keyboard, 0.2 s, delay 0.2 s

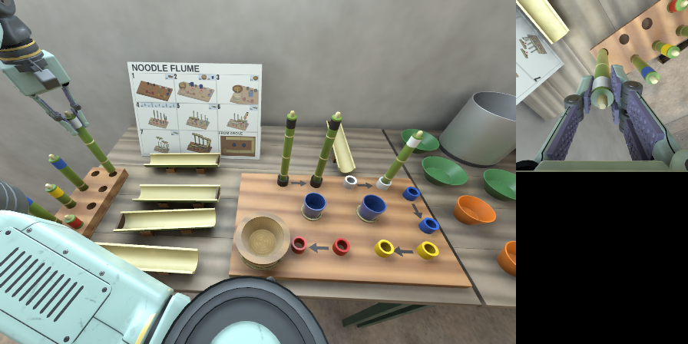R -447 299 430, 0 100 1, -60 1 -80, 19. Base. Head -8 48. Camera 519, 0 74 67, 100 0 0

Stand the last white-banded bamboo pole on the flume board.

> d44 r8 w6 q1 x19
